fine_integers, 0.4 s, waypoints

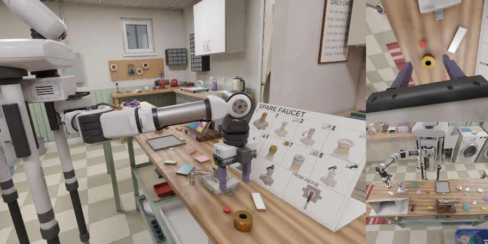R 718 -432 111, 0 1 -100, 98 21 0, 70. Base. Camera 465 -913 439, 22 94 -26, 97 -24 -6
71780,-43221,11126,-19732,-24390,-120,6978,0,0,0

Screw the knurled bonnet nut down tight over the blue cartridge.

71743,-46923,5097,-18551,-25394,-76,6978,-1,3,1
